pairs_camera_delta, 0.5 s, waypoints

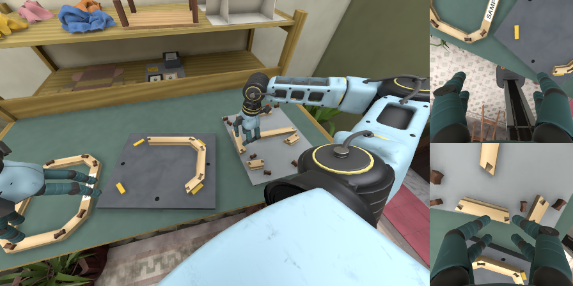R 121 -24 619, 0 63 78, 46 69 -56, 34, tips 19 -25 131, 19 25 131, -19 25 131, -19 -25 131. L -322 128 311, 0 62 79, 78 -49 39, 112, tips 19 66 131, 19 -66 131, -19 -66 131, -19 66 131. Base. Head -39 52. Camera 1430, 0 -62 -79

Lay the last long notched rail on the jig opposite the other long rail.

R: position x=+149 y=-59 z=+60 rotation rx=+0.7 ry=+7.4 rz=+9.1 grip=+1 thumb thumb_x=+0 thumb_y=+0 thumb_z=+0 index index_x=+0 index_y=+0 index_z=+0 middle middle_x=+0 middle_y=+0 middle_z=+0 ring ring_x=+0 ring_y=+1 ring_z=+0 | L: position x=+0 y=+0 z=+0 rotation rx=+0.0 ry=+0.0 rz=+0.0 | base forward=+0 left=+0 turn_left=+0.0
